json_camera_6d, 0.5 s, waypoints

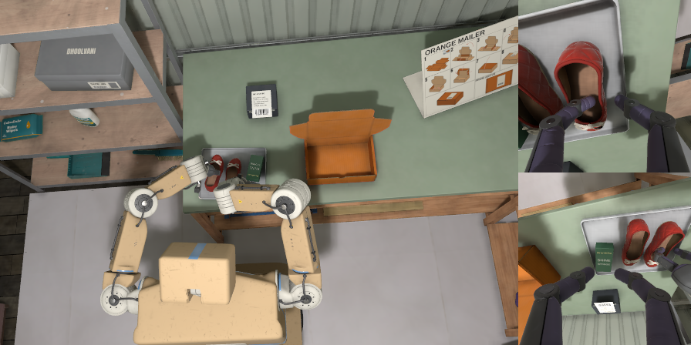R -49 36 1769, 16 -7 98, -98 -16 14, 26, tips 0 -22 146, 0 21 147. L -198 -3 1934, 7 7 100, -98 -16 8, 24, tips 0 21 146, 0 -20 147. Base. Camera 2620, -9 -32 -94
{"right": {"position": [-0.049, 0.036, 1.769], "rotation": [-0.142, 0.985, 0.097, -0.977, -0.155, 0.143], "gripper": 0.026, "thumb": [0.000, -0.022, 0.146], "index": [0.000, 0.021, 0.147]}, "left": {"position": [-0.198, -0.003, 1.934], "rotation": [-0.167, 0.984, -0.058, -0.984, -0.162, 0.077], "gripper": 0.024, "thumb": [0.000, 0.021, 0.146], "index": [0.000, -0.020, 0.147]}, "base": [0.000, 0.000, 0.000]}

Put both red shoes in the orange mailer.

{"right": {"position": [-0.049, 0.036, 1.769], "rotation": [-0.143, 0.985, 0.096, -0.977, -0.155, 0.144], "gripper": 0.025, "thumb": [0.000, -0.022, 0.146], "index": [0.000, 0.020, 0.146]}, "left": {"position": [-0.198, -0.003, 1.936], "rotation": [-0.168, 0.984, -0.058, -0.984, -0.164, 0.075], "gripper": 0.009, "thumb": [0.000, 0.014, 0.146], "index": [0.000, -0.011, 0.147]}, "base": [0.000, 0.000, 0.000]}
